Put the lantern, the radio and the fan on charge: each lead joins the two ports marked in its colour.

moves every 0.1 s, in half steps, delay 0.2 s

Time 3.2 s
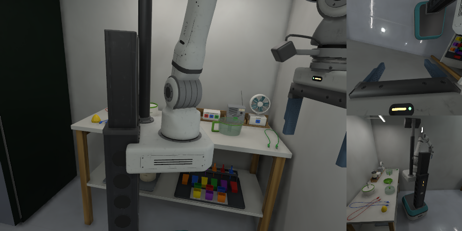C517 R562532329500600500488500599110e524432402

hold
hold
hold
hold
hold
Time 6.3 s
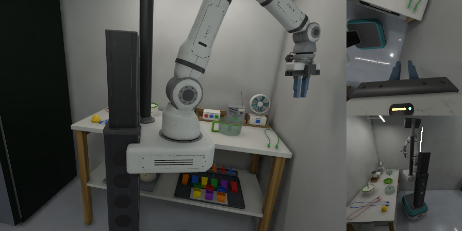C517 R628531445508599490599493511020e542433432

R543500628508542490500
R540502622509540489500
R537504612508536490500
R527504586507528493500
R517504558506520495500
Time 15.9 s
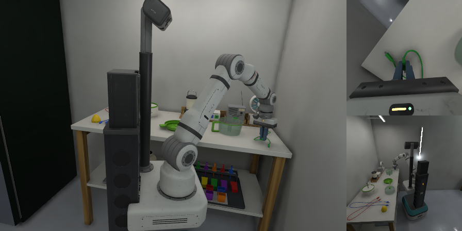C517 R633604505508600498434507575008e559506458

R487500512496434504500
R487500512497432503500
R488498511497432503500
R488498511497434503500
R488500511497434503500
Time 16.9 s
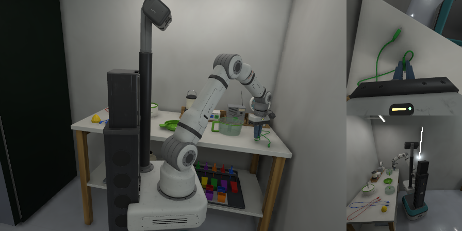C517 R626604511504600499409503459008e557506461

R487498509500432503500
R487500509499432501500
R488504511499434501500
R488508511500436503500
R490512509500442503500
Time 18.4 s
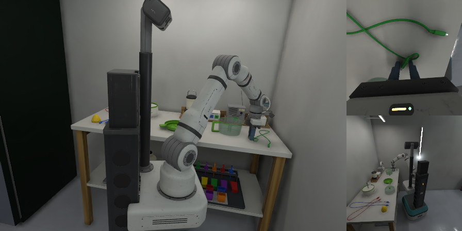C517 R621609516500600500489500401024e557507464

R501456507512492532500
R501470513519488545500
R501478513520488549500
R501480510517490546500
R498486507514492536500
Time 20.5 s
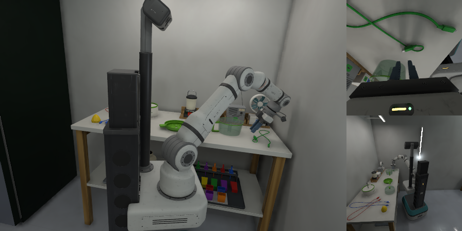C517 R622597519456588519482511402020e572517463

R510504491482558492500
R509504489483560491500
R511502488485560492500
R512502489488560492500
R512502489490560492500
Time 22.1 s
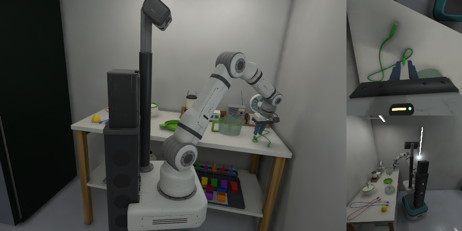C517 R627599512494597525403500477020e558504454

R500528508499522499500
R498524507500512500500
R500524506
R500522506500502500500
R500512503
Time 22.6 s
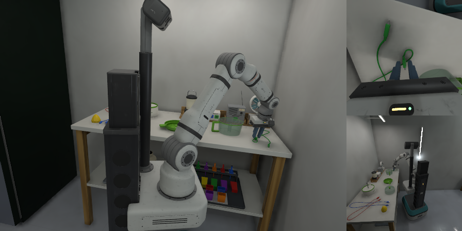C517 R627605514498597525400500491020e559505456

hold
hold
R500500500500500500497
hold
hold
R500500500500500500497
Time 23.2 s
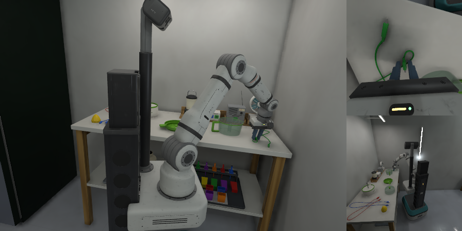C517 R627608515498597525400500491018e560506457

hold
R500498500500500500497
hold
R500500500500500500497
hold
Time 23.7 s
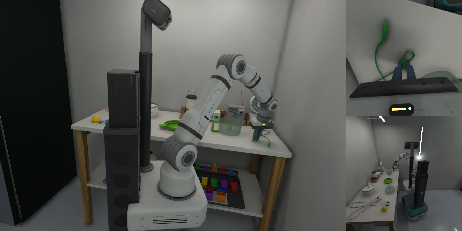C517 R627608515498597525400500491011e560506457

hold
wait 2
R500486494500512500500
R502476490500528500500
R504480483500544500500
R505492479500556500500
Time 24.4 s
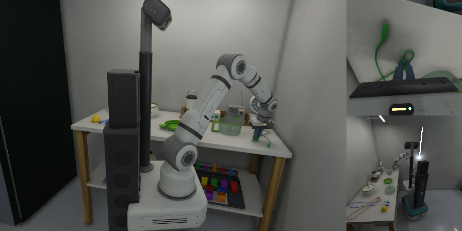C517 R627607514499597525400500495008e559505456

R505498476500562500500
R504498475500564500500
R504502475500566500500
R504502475499564499500
R504506478499554499500
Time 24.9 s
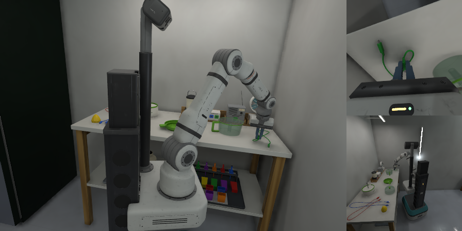C517 R628604509511597523410500544008e554501453

R502510482500544500500
R502516490500528500500
R499520496500512500500
R499514499500504500500
hold
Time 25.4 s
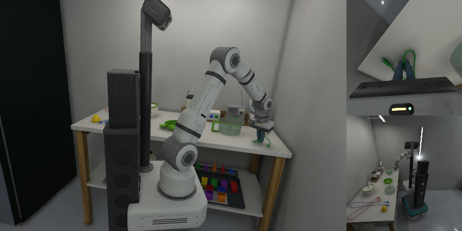C517 R629607503521597515439501579008e552500452

R500504500500500500500
hold
R500504500500500500514
hold
hold
hold
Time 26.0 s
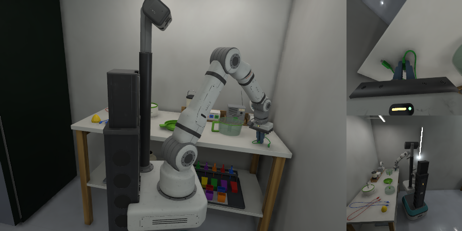C517 R629608503521597515440501580008e552500452

hold
hold
hold
hold
R501464499502500496497
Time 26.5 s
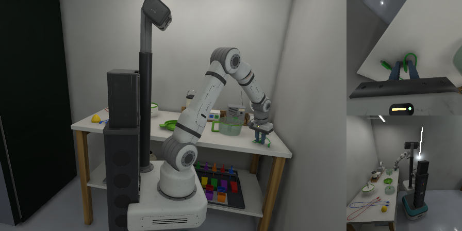C517 R629609503521597515440501580022e552500452

R503428494501500489500
R505402490501498472500
R509398489502496460500
R506412489502496463500
R506436492503498473500
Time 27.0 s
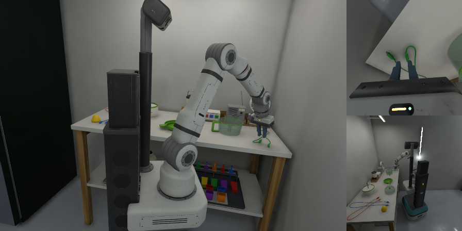C517 R630596502531594516440506580019e545496448

R504468499501500486500
R501490499
hold
hold
hold
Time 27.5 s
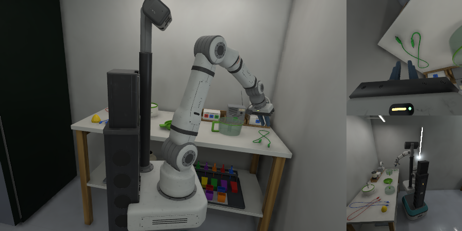C517 R631582501549585517441518579019e534491442

hold
R498500504507496505500
R497502511512490511500
R493502517515486516500
R490502519517484519500
R492500521520482519500
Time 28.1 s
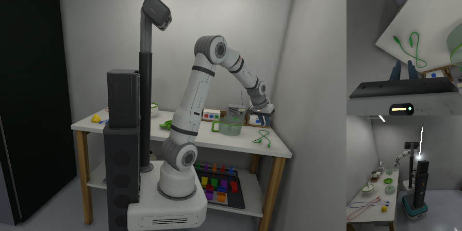C517 R631582502546586523438512578019e535491441

R492500521523482520500
R492500521520484517500
R494496514515488514500
R497498508
R500500503503498503500
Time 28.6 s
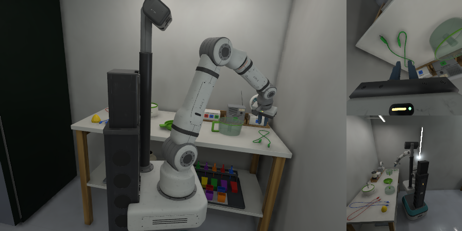C517 R629582507526586544427487567019e540493441

hold
hold
hold
R497510500e497510500
R499526499e497526500
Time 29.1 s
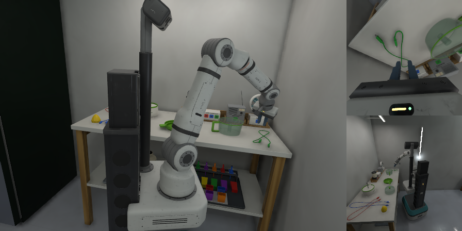C517 R629582508521585548426482565019e541493441

R500542500e500540500
R500550500e501544501
R500550500e501544501
R500542500e500542500
R500530500e496540498
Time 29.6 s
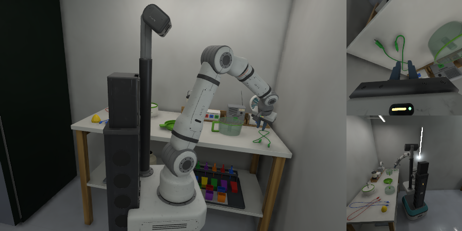C517 R628590508521585548426483565019e541501441

hold
R500502500
hold
hold
hold
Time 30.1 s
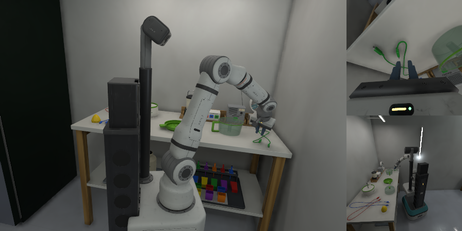C517 R628597508521585548426483565019e541508441

hold
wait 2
R493514501
R489526502
R489526502
R496518501
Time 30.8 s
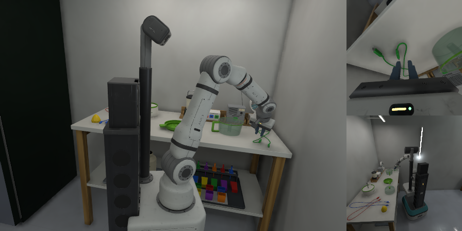C517 R627599508521585548426483565019e541508441

R497514500
R499512501
R499508501
hold
hold
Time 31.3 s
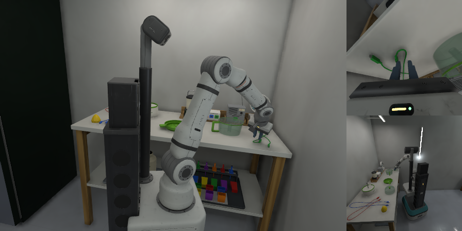C517 R626603509521585548426483565019e542508442

R500500500500502500500
hold
R500502500
R500504500
hold
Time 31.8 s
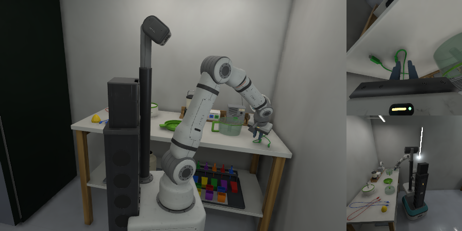C517 R626604509522585547426483565019e542508442

hold
hold
R503502497495500494500
R504502496489500488500
R504504496488502487500
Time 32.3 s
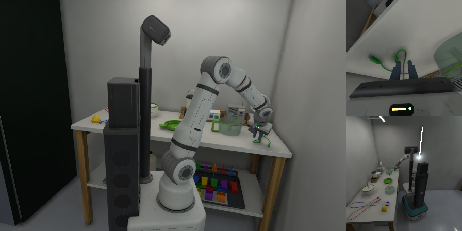C517 R626604509523585547426483565019e542508442

R504504496488502487500
R504504496488502487500
R503504497489502488500
R501504499491500490500
R501504499491500490500
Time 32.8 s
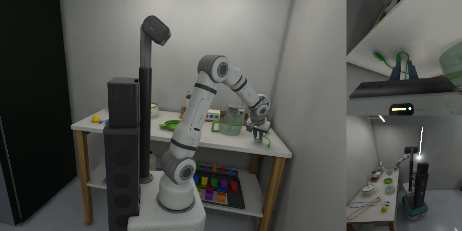C517 R628604508534586537426500567019e539508443

R501506499491500490500
R501504499492502491500
R503506497490502492500
R501506499490500492500
R501506499492500491500
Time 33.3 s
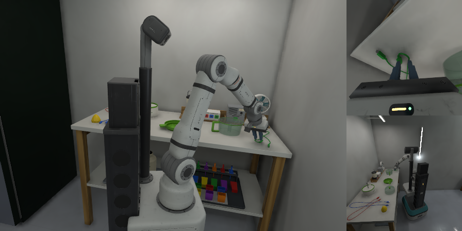C517 R628605507542586530427512567019e538507444

R501506499492502491500
R501506499490502492500
R501506499490500492500
R501506499493500493500
R501506499493502493500
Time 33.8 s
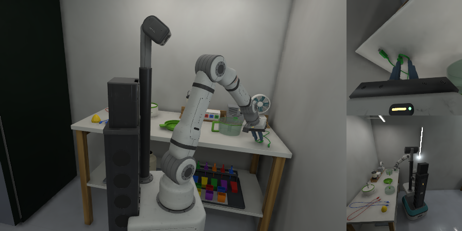C517 R629605507550584522429524566019e537508445

R501506499492502491500
R500504500492500494500
R500504500492500494500
R501506499493502493500
R507504493
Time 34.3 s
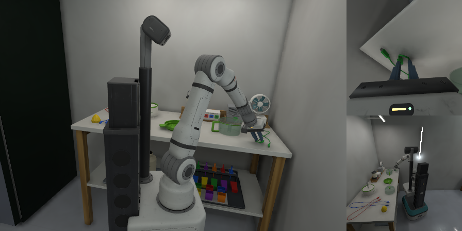C517 R629606506556581516431534564019e537508447

R515504487500504500500
R521504484500506503500
R519504485499506501497
R515502489500502500496
R512502489
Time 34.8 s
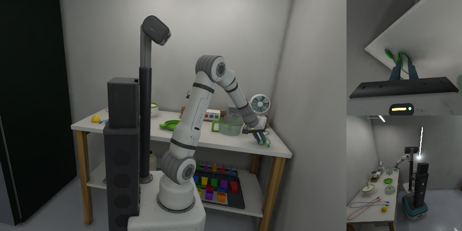C517 R632606504558580513434538565019e538508447

R509502492500500500497
R506502495
R501502499503502503497
R500502500507502507500
R499502501508500509497
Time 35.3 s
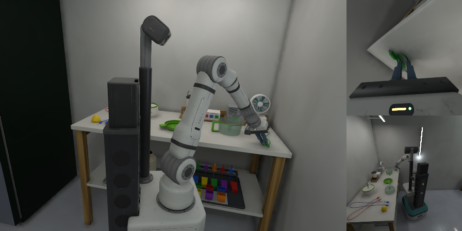C517 R634607502558580513435537566009e539508447

R497502503507498507500
R497502503507500507500
R497502503508500509500
R497502503508500509500
R499502501508500509500
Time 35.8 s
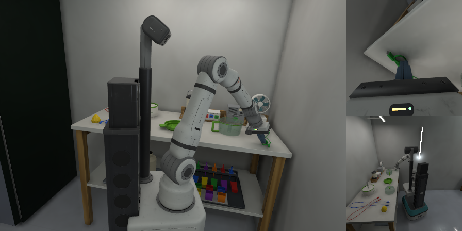C517 R634607502552583518433528568000e540508446

R499504501508500509500
R499504501510500508500
R497504503508500509500
R497506503508500509500
R499506501509500510500
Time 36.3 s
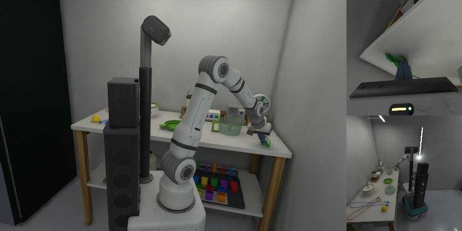C517 R633607503546585525431517570000e540508445

R499508501511500512500
R500510500512500513500
R499510501512500513500
R499508501
hold
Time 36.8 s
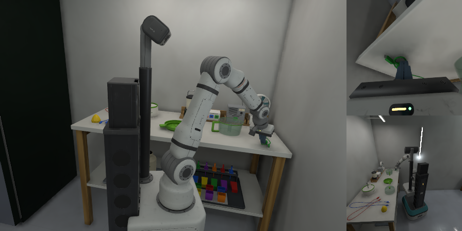C517 R633608503538586533430503571000e542509444

hold
hold
R499504501500498503527
R497500500
R497498500
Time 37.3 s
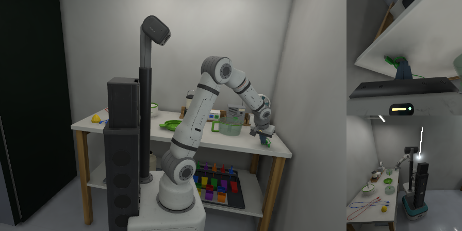C517 R633608503536586535430501571000e543509443

hold
hold
hold
hold
hold
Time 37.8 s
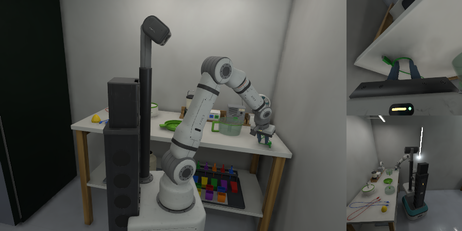C517 R633607503535587535429500571027e543509443

R494472505505498506490
R488446511511494512500
R484444515515492516493
R484462518516490518500
R489480512
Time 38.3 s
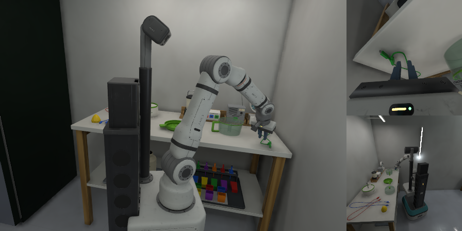C517 R631600504529586541428492569017e541508442

R496492504506498503500
hold
hold
hold
R507504496488502505503
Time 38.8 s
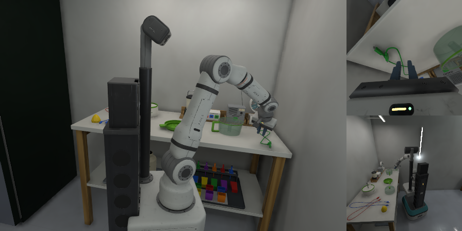C517 R629596506522585548426483565018e541508440

R518508490477504513500
R528512486464506519500
R534512481455508522500
R534510481455510522500
R531508480461510519500
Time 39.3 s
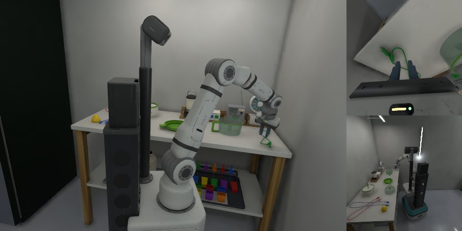C517 R634598504514595529430488570021e547511444

R522506486470506514500
R515504492478504509500
R507502496488502505500
hold
hold
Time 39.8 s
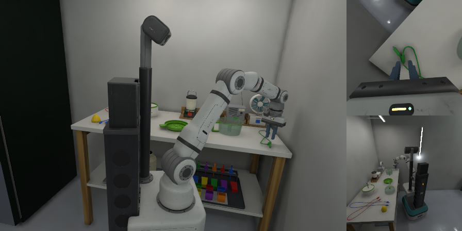C517 R640600500501600500436500576021e561520454

hold
hold
R500516497
R503534494
R503536497
R501528499
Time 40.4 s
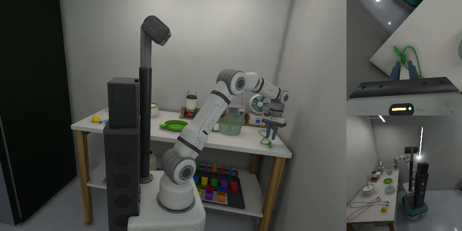C517 R640601500500600499435501576021e562521455

R500514500501498499500
hold
hold
R499498501500500500497
hold
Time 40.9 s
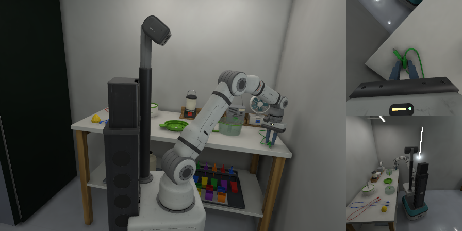C517 R641607499500600500435500576021e563522455

hold
R500500500500500500497
R500500500500500500497
R500500500500500500497
R500500500500500500497
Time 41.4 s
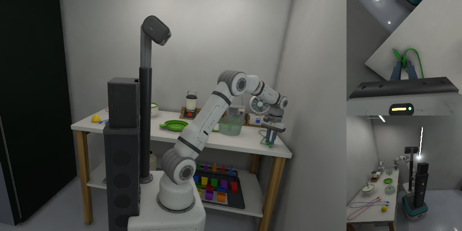C517 R640607499500600500435500576015e563522455

R500500500500500500497
R500500500500500500497
hold
R500500500500500500497
hold
